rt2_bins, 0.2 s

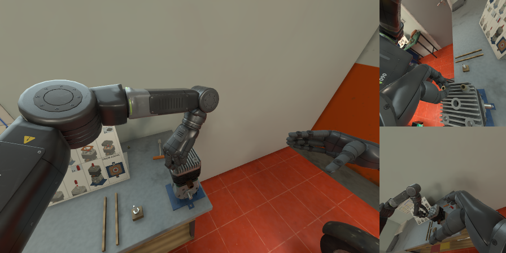R 281 -353 370, 0 98 -17, 100 -2 -6, 96, tips 15 -12 123, 21 106 124, 4 106 125, -13 107 122, -28 104 102. L 388 -19 257, 0 0 -100, 64 -77 0, 5, tips 15 -37 124, 24 -54 125, 6 -58 125, -10 -43 56, -22 -42 51. Base. Camera 78 -16 638, 79 -12 -61, -15 -99 0

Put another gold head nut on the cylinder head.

0 128 128 128 128 128 128 0 128 128 128 128 128 128 128 128 128 128 128 128 128 128 128 129 128 127 128 128 128 245 130 134 130 128 125 129 128 122 131 128 128 128 128 128 128 128 128 128
